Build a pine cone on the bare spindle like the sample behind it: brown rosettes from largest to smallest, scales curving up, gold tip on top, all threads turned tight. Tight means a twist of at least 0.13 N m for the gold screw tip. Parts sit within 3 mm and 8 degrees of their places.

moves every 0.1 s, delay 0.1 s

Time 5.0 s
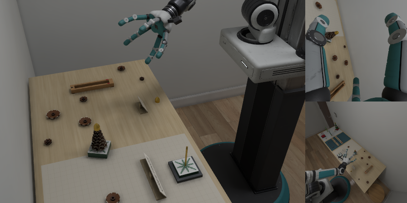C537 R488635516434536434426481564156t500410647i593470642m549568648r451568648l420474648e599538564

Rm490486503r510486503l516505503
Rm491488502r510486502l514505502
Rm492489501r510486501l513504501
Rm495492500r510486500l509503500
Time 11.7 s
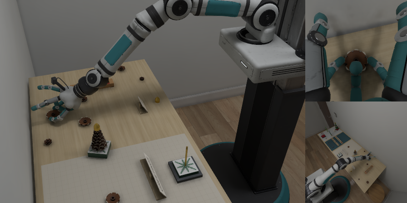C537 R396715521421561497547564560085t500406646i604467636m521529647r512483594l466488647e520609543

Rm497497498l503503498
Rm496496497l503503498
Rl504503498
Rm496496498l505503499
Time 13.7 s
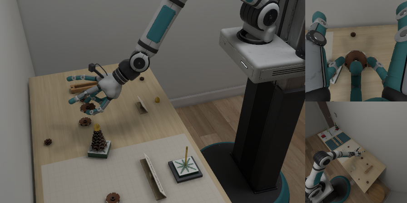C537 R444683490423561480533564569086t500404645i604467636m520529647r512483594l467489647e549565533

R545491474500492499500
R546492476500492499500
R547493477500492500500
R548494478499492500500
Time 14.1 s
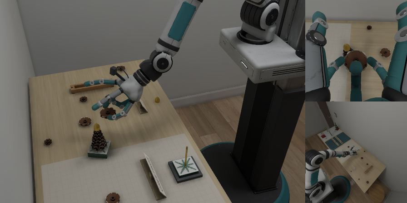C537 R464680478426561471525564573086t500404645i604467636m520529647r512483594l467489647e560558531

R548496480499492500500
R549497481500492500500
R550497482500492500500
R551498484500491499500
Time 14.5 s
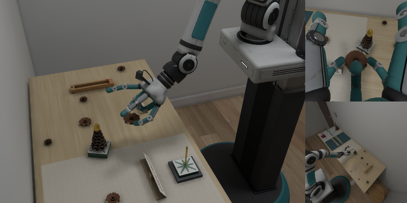C537 R486678468430561463515564575086t500404645i604467636m520529647r512483594l467489647e570553530

R551500487500491499500
R551501489500491500500
R551503491500491500500
R550504493500491500500
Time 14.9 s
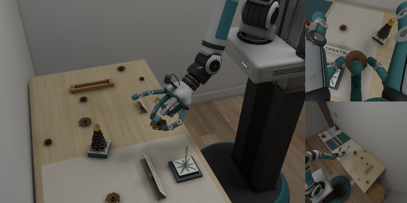C537 R509679462435561454505564577086t500404645i604467636m520529647r512483594l467489647e578550529

R540506495499493499500
R528507497499495499500
R514505500500497500500
R505501501
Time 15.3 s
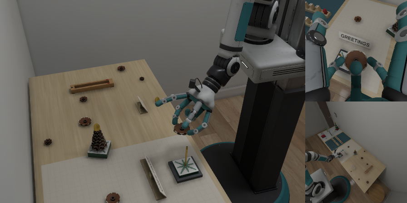C537 R524682459440561448498564577086t500404645i604467636m520529647r512483594l467489647e582550527

hold
hold
R500499493
R501500485
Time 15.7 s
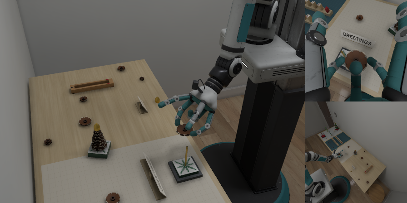C537 R525682458440561447498564577086t500404645i604467636m520529647r512483594l467489647e582550526

R502501481
R502501481
R502501482
R502504484
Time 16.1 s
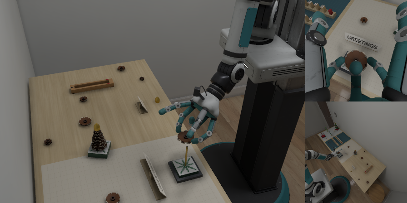C537 R525683449440561448498564577086t500404645i604467636m520529647r512483594l467489647e582553522

R501507489
R501509495
R501510499
R501511501
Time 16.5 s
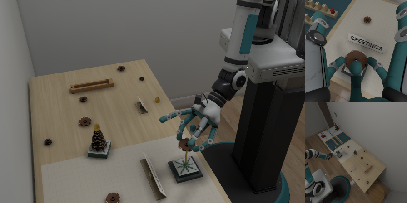C537 R526687446440561448498564577086t500404645i604467636m520529647r512483594l467489647e581556517

R501518501
R500527501
R500533501
R501534501
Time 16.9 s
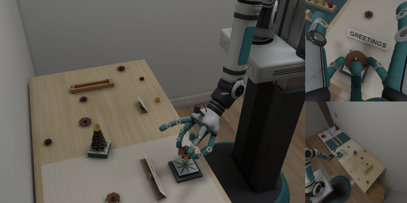C537 R526699446440561448498564577086t500404645i604467636m520529647r512483594l467489647e577564509

R501529501
R501523502
R500512502
hold
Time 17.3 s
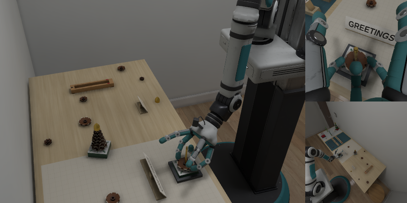C537 R526709446440561448498564577085t500404645i604467636m520528647r512483594l467488647e574572502

R501499501
hold
Rm502503500l496499500
Rl497499500
Rm501503499
Rm502503500l496499500
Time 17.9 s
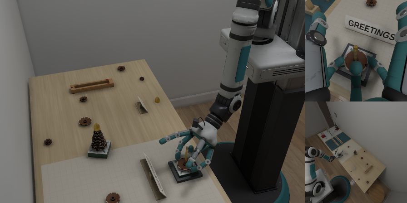C537 R526709446441561448498564577087t500404645i604467636m522531647r512483594l464487647e574572502

Rl497500500
hold
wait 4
R501488502
R503477506
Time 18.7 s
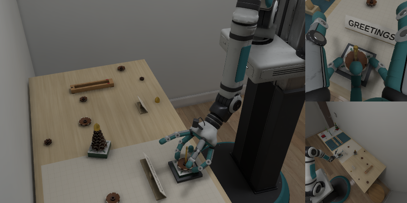C537 R526709446441561448498564577089t500404645i604467636m523533647r512483594l461487647e575571503

R508473520
R508476533500501500500
R493481537500503500500
R475485535500505500500
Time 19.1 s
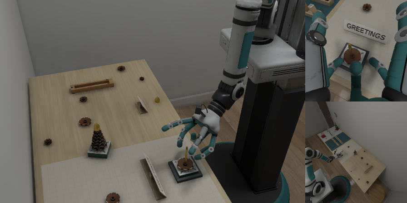C537 R528698456440561448499564577089t500404645i604467636m523533647r512483594l461487647e576561513

R462491530500506499500
R456496526500507499500
R454499524501507500500
R454501522501507500500
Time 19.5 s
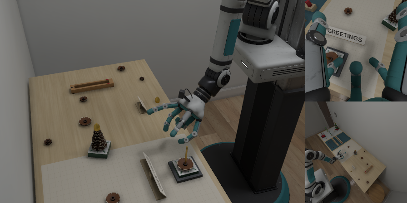C537 R510695468436562454507564576089t500404645i604467636m524533647r512483594l461487647e568559521

R455502523500507500500
R455502523500506500500
R455503524500506500500
R456504525500506500500
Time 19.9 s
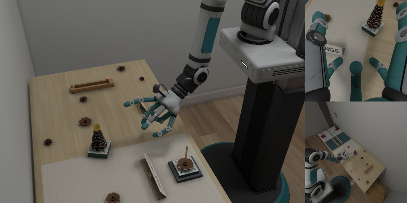C537 R490696478432562460514564576089t500404645i604467636m524533647r512483594l461487647e557562527

R457504526500506500500
R457504527500506500500
R458505528500506501500
R459506529500506500500
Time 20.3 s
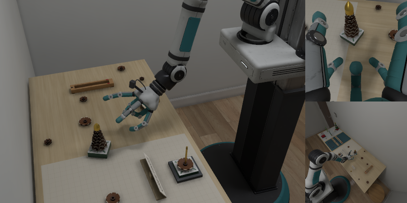C537 R470699490429563467521563574089t500404645i604467636m524533647r512483594l461487647e548567532

R460506530500505500500
R460506531500505500500
R461507531500505500500
R464508530501505500500
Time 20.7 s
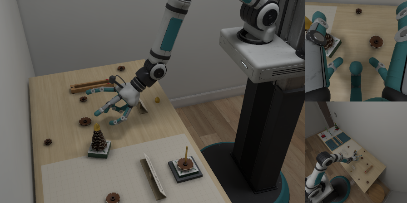C537 R451702503427563472527563573089t500404645i604467636m524533647r512483594l461487647e539573539

R471508523500504500500
R478507515
R489504508500501501500
hold
